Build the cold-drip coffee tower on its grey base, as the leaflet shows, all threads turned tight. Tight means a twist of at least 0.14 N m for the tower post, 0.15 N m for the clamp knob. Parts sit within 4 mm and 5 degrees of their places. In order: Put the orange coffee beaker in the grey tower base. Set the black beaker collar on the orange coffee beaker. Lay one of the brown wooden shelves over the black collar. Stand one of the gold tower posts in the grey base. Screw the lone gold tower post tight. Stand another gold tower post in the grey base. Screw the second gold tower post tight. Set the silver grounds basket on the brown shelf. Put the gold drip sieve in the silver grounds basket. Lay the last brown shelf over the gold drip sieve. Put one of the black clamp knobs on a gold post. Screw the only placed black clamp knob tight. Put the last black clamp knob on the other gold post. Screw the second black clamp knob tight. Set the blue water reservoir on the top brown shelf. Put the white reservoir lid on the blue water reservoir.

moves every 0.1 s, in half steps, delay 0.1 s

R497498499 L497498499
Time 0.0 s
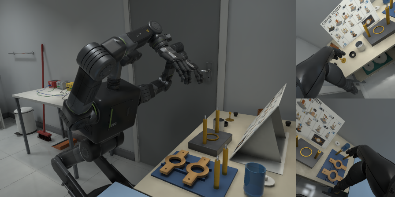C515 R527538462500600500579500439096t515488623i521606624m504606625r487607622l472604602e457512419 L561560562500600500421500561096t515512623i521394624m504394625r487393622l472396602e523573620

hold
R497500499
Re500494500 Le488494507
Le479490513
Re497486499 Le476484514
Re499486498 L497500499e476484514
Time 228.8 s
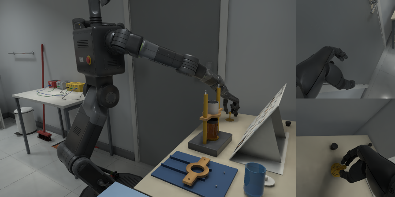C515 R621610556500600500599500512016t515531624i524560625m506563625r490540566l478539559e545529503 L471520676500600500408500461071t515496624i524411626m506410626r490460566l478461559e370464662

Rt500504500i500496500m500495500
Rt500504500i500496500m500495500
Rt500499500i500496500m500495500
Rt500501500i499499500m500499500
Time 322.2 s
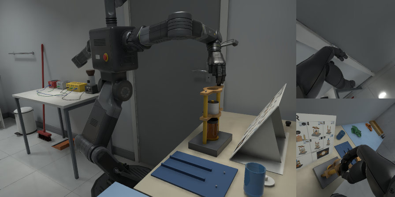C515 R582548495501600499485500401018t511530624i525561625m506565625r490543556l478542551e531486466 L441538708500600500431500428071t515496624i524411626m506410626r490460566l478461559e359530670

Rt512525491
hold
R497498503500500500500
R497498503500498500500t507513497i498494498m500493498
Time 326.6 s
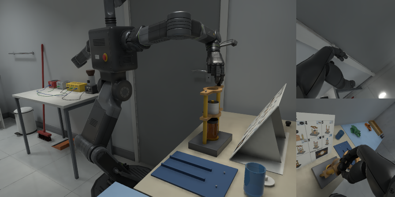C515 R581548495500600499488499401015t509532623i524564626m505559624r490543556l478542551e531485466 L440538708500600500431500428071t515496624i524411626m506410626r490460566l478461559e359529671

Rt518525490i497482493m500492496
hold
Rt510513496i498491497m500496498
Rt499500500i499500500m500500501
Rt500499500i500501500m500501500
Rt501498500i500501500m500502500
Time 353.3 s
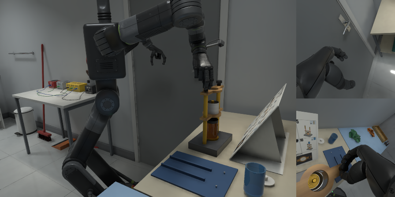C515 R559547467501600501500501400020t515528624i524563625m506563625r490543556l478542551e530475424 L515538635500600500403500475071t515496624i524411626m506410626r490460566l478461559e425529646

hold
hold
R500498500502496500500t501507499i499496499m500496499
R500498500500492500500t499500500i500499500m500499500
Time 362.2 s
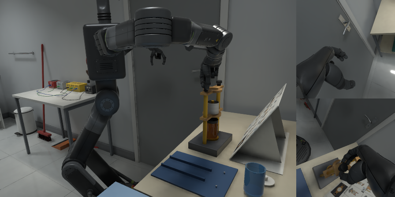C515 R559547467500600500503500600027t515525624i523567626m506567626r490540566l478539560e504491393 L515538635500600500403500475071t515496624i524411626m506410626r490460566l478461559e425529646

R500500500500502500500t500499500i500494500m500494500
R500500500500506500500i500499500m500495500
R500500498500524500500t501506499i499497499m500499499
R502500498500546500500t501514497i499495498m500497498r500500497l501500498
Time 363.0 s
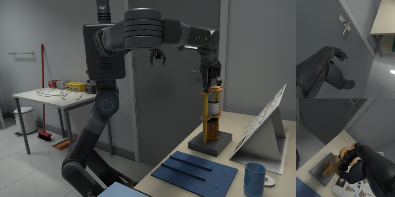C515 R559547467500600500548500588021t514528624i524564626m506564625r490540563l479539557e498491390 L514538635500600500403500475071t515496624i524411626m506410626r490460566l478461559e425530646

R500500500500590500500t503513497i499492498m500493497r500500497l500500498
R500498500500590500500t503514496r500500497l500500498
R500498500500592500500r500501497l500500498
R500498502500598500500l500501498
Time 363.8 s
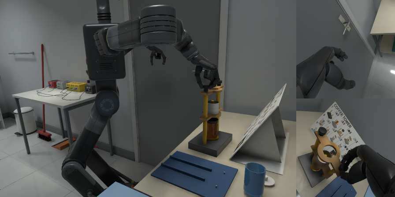C515 R559547467500600501598500478020t514528624i524563625m507563625r490541557l478541552e508489396 L515538635500600500403500475071t515496624i524411626m506410626r490460566l478461559e425529646

R500498502498622502500e597478595
R500498502498622502500e581452598
R500498502498622502500t504514496r500502499e563430597
R500498502498612502500e546422594
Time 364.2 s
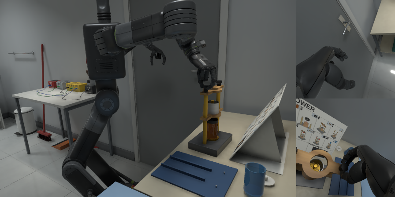C515 R559547467501600501554501416020t514528624i524563625m507563625r490542556l478542551e524485412 L515538635500600500403500475071t515496624i524411626m506410626r490460566l478461559e425529646

R500496502498574502500
R500496502498534502500
Re504492510
hold
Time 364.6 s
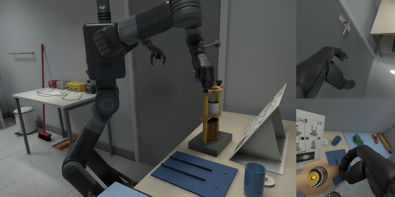C515 R559547467500600500514500401020t514529624i524563625m507564625r490543555l478542551e530475423 L515538635500600500403500475071t515496624i524411626m506410626r490460566l478461559e425529646

hold
Rt504513497
R502498502500498502500t502506499i499496499m500496499
R502498502500494500500t500499500i500501500m500501500
R500498502500482500500
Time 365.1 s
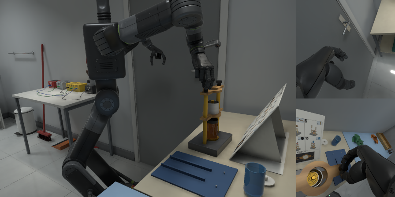C515 R559547467500600500514500401021t514528624i524564625m507564625r490543555l478542551e530475424 L515538635500600500403500475071t515496624i524411626m506410626r490460566l478461559e425529646

R500498500500464502500t500499500i500501500m500502500
R502498500500432502500t500498500i500502500m500502500
R502500498500402502500t500496500i500503500m500503500e458494444
R500500498500386500500i500505500m500505500r500499502l500499501
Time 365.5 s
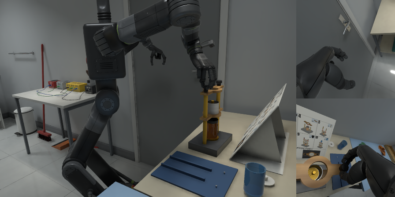C515 R559547468500600500544500410026t514526624i524566625m506567625r490543555l478542551e528474421 L515538636500600500403500475071t515496624i524411626m506410626r490460566l478461559e425529646

R497500496500382500500i500504500r500498506l501498505
R497498496500380500500t501498501r500498504l500499504e413524403
R498498498500382500500i500501500r500497504l500499503e405546402
R500500498500384500500r500499505l500500502
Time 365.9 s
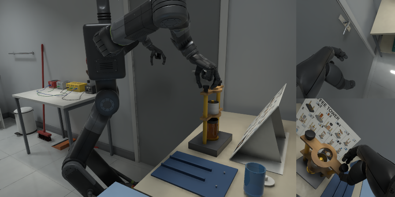C515 R559547468500600500594500466034t514522624i524571625m506572625r490541560l478540555e516476405 L514538635500600500403500475071t515496624i524411626m506410626r490460566l478461559e425529646

R499500496500390500500
R501500496502396500500r500501503l501500502
R502500498502406500500r500500502
R502500498502412502500l500500502
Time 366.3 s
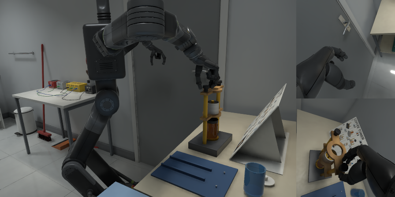C515 R559547467500600499593500537035t515522625i524571625m506572625r490540565l478540557e500485391 L514538635500600500403500475071t515496624i524411626m506410626r490460566l478461559e425529646

R502498500502418502500
R504498499502418500500l500500501
R504498499502416500500e513512504
R502500500500412500500e528524510
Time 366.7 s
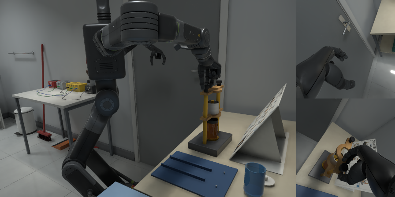C515 R559547467500600500560500580035t515522625i524571625m506572625r490540566l478540559e496488389 L514538635500600500403500475071t515496624i524411626m506410626r490460566l478461559e425529646

R502500500500408500500
R500500500502426500500e537520518
R502498502502460500500
hold
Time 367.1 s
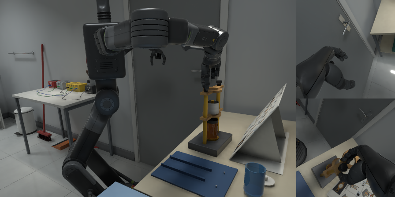C515 R559547467500600500513500599035t515522625i524571625m506572625r490540566l478540559e502491392 L515538635500600500403500475071t515496624i524411626m506410626r490460566l478461559e425529646

R498498500500498500500
hold
hold
hold
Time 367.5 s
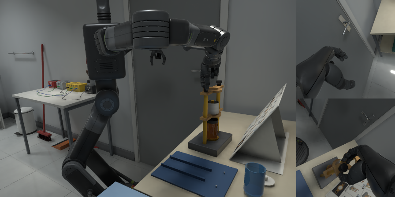C515 R559547467500600500510500599035t515522625i524571625m506572625r490540566l478540559e503492392 L515538635500600500403500475071t515496624i524411626m506410626r490460566l478461559e425529646

R502500500
R502500500
R502500500
R502500498
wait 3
Rt500505500i500496500m500496500
Rt500506500i500495500m500495500
Rt500506500i500495500m500495500
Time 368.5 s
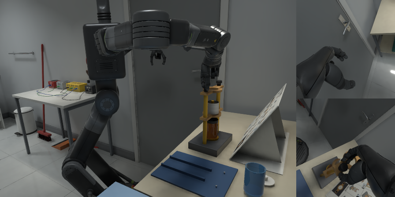C515 R559547467500600500510500599033t515523625i524570625m506571625r490540566l478540559e503492392 L515538635500600500403500475071t515496624i524411626m506410626r490460566l478461559e425529646

Rt500506500i500495500m500494500
R500500500500502500500t500501500i500495500m500495500
R500500502500506500500i500499500m500494500
R500500500500524500500t501507498i499497499m500498499
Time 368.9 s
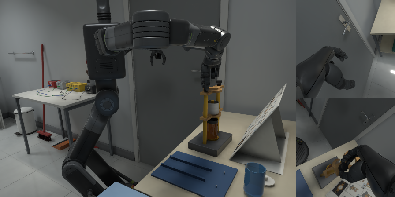C515 R559547467500600500511500599023t515527625i524565626m506565626r490540566l478540559e503492392 L515538635500600500403500475071t515496624i524411626m506410626r490460566l478461559e425529646

R500500500500546500500t501514496i499495498m500497497r500500498l501500499
R500500498500568500500t502516496m500497498r500500497l501500497
R500498500500580500500m499495498r500500497
R500498500500586500500t503515496i499493498m499494498r500500497l501500498
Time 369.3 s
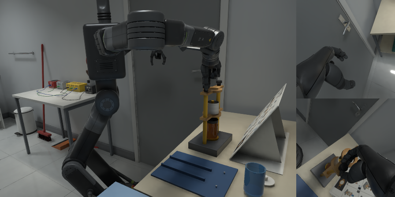C515 R559547467500600500536500593021t514529624i524564625m507564625r490540564l479540558e498492390 L515538635500600500403500475071t515496624i524411626m506410626r490460566l478461559e425529646

R500500502500590500500t503516496i499492498m499493497r500500497l500500498
R502500502500590500500t503517495i499491498m500492497r500500497l500500498
R502498502500594500500r500500497l500500498
R502498502500598500500r500501497l500501498
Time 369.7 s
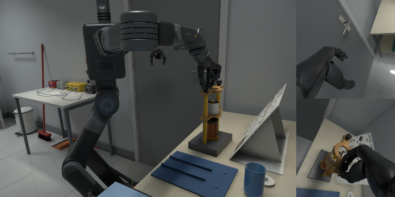C515 R559547467500600500581500559020t514529624i524564625m506564625r490540561l479540555e495493388 L514538635500600500403500475071t515496624i524411626m506410626r490460566l478461559e425529646

R502498502500604500500l500501498
R502498502500612500500e588480556
R502498502500618500500r500501498l500501498
R504498501498622500500
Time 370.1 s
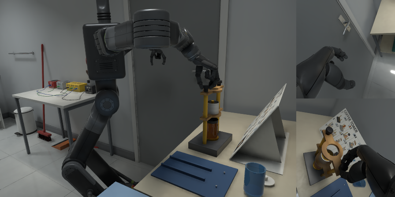C515 R559547467500600501600500506020t514529624i524564626m506564625r490540558l479541552e505491394 L514538635500600500403500475071t515496624i524411626m506410626r490460566l478461559e425529646

R505498503498622500500e603480596
R503498504498622502500t505518495r499502499e590460601
R502498502498622502500e572432602
R502498502498620502500e553416599
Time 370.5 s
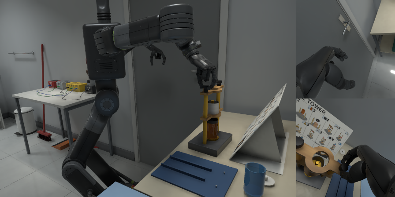C515 R559547467500600501568501427020t513529624i524563625m506564625r490542556l478542551e523487410 L514538635500600500403500475071t515496624i524411626m506410626r490460566l478461559e425529646

R502498502496604503500e534420584
R502498502498566500500
R504498499
R504498497500506502500
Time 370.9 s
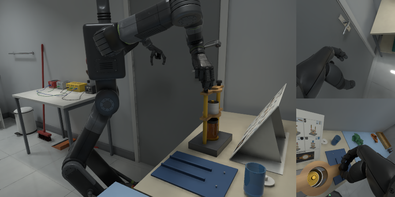C515 R559547467501600500509500400020t513530624i524564626m506564625r490543556l478542551e530474425 L514538635500600500403500475071t515496624i524411626m506410626r490460566l478461559e425529646

hold
R504498499
Rt505514496i498492498m500493498
R504498499500498500500t502506499i499497499m500497499
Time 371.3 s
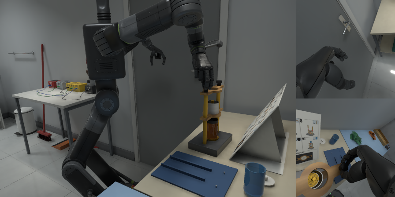C515 R559547467500600500507500400020t513530624i524564626m506564625r490543556l478542551e531474426 L514538635500600500403500475071t515496624i524411626m506410626r490460566l478461559e425529646

R504498499500496500500t500499500i501500500m500500499
R502498500500484502500t500499500i500501500m500501500
R502498500500470502500t500499500i500502500m500502500
R502500498500438502500t501498500i500503500m500502500e479488471
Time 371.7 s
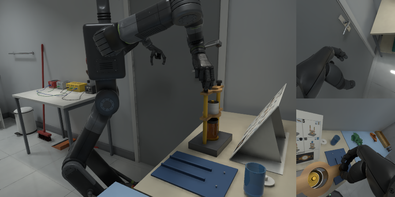C515 R559547467500600500513500401023t513527625i525566626m506566626r490543556l478542551e530473425 L515538635500600500403500475071t515496624i524411626m506410626r490460566l478461559e425529646

R502500498500406500500t501496500i500504500m500504500
R500500498500382500500t501494500i500505500m500506500r500499502l500499501
R497498496500374500500t501496500m500504500r500498506l501498506e430510408
R497498496500374500500i499502500m500501500r500499504l500499504e416536394
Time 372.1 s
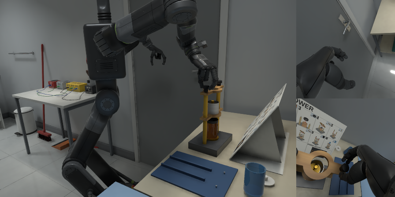C515 R560547468500600500568500427034t514523625i524571626m506572626r490542557l478541552e525472417 L515538636500600500403500475071t515496624i524411626m506410626r490460566l478461559e425529646

R497498496500376500500l500499502
R499500496500380500500r500498504l501499503
R502500498500384500500
R502500498500394500500
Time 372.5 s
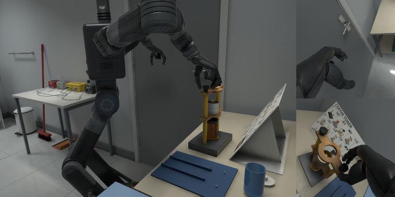C515 R559547467500600499600500499035t514522625i524572626m506572626r490540563l479539557e508480398 L514538635500600500403500475071t515496624i524411626m506410626r490460566l478461559e425529646

R500500498502406500500r500500502l500500502
R502500498502412502500r500501501e462514480
R502500498502416502500r500501501
R504498499502418500500e495514497
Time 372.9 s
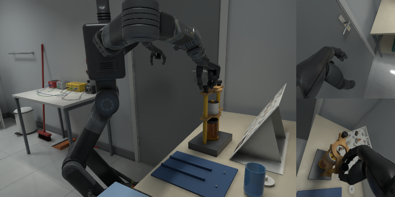C515 R559547467500600499582501558035t514522625i523572626m506572626r490540565l479539559e496486390 L514538635500600500403500475071t515496624i524411626m506410626r490460566l478461559e425529646

R504500499502420500500e506526499
R502500500502416500500e521530507
R502498500500408500500e537530514
R500498500500406500500
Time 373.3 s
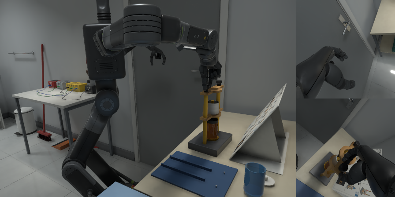C515 R559547467500600500541500591035t514522625i523572626m506572626r490540566l479539559e497489390 L514538635500600500403500475071t515496624i524411626m506410626r490460566l478461559e425529646

R502500502502432500500
R502500502502466500500
R500498500
R498498498
